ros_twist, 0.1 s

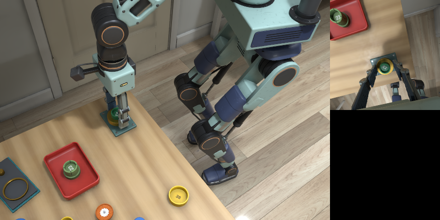R 500 263 36, 1 0 -100, 32 -95 0, 54. Base. Camera 553 811 722, -20 -60 -78, -96 26 5

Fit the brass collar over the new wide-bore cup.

twist: {linear: {x: 0.009, y: -0.005, z: 0.000}, angular: {x: 0.12, y: 0.04, z: 1.31}}
gripper: {position: 0.067}
cmd_vel: {linear: {x: 0.000, y: 0.000}, angular: {z: 0.00}}
